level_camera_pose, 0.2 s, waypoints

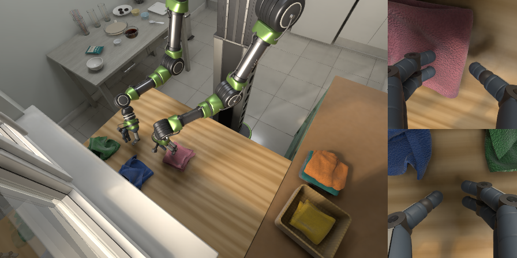R -420 964 534, -27 88 -38, -83 -2 55, 23, tips 0 -21 145, 12 20 146, -12 20 146. L -205 993 487, 20 97 -10, -87 23 44, 44, tips 0 31 146, 12 -30 147, -12 -30 147. Base. Camera 1833, -6 85 53, 100 7 0
R395741384473588462417498555023t500500500i500500500m500500500 L449748372520597490413523544044t500500500i500500500m500500500 B500500500

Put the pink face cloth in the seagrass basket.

R395741384473588462417498556023 L449752372520597490413523544044
